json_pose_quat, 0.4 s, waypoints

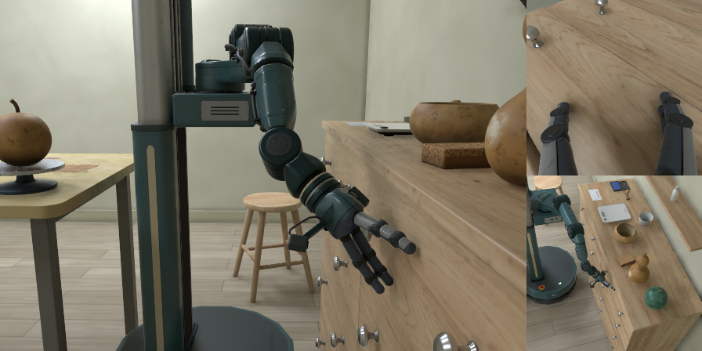R 350 -627 762, 63 -53 -56, -3 71 -70, 106, tips 0 -64 122, 10 63 123, -10 63 123. Camera 188 -1187 995, -2 98 -20, 100 2 0
{"arm": {"position": [0.350, -0.627, 0.762], "rotation": [0.305, -0.138, 0.874, -0.353], "gripper": 0.106, "thumb": [0.000, -0.064, 0.122], "index": [0.010, 0.063, 0.123], "middle": [-0.010, 0.063, 0.123]}}

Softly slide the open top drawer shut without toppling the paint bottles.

{"arm": {"position": [0.360, -0.626, 0.761], "rotation": [0.313, -0.128, 0.870, -0.358], "thumb": [0.000, -0.063, 0.122], "index": [0.010, 0.062, 0.123], "middle": [-0.010, 0.056, 0.125]}}
